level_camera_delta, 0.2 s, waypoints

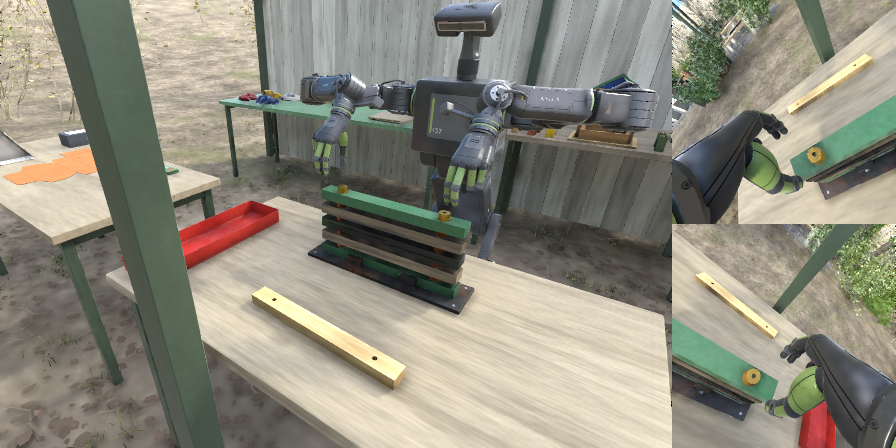R -7 334 1014, 1 100 1, -60 2 -80, 69, tips 15 5 125, 24 89 125, 6 89 125, -10 40 66, -21 39 59. L 281 330 804, 0 100 0, 59 0 81, 69, tips 15 -5 125, 24 -89 125, 6 -89 125, -10 -40 66, -21 -39 59. Base. Camera 1399, 0 45 89, 100 0 0

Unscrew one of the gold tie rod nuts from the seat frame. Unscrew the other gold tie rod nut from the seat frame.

R500501500500500500501t500500500i500500500m500499500l501500499 L501504497500500500501t500500500i500500500m500501500r500500500l501501500 B500500500
